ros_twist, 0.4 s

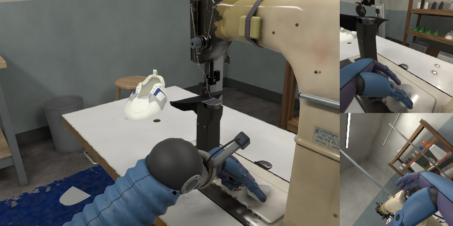R 541 -57 1222, -6 99 12, 100 6 6, 116, tips 15 -27 139, 23 111 142, 6 111 142, -11 111 137. L 687 311 786, 64 -38 -67, -50 -86 0, 24, tips 17 -13 144, 15 -70 142, 6 -34 78, -9 -32 70. Camera 271 -14 1176, 51 76 -40, 82 -57 -4

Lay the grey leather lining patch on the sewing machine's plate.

right_twist: {linear: {x: 0.000, y: 0.000, z: 0.000}, angular: {x: 0.00, y: 0.00, z: 0.00}}
right_gripper: {position: 0.116}
right_thumb: {thumb_x: 0.000, thumb_y: 0.000, thumb_z: 0.000}
right_index: {index_x: 0.000, index_y: 0.000, index_z: 0.000}
right_middle: {middle_x: 0.000, middle_y: 0.000, middle_z: 0.000}
right_ring: {ring_x: 0.000, ring_y: 0.000, ring_z: 0.000}
left_twist: {linear: {x: -0.010, y: 0.004, z: 0.048}, angular: {x: 0.00, y: -0.01, z: 0.00}}
left_gripper: {position: 0.029}
left_thumb: {thumb_x: -0.001, thumb_y: 0.013, thumb_z: -0.003}
left_index: {index_x: 0.000, index_y: -0.014, index_z: -0.002}
left_middle: {middle_x: 0.000, middle_y: 0.000, middle_z: 0.000}
left_ring: {ring_x: 0.000, ring_y: 0.000, ring_z: 0.000}
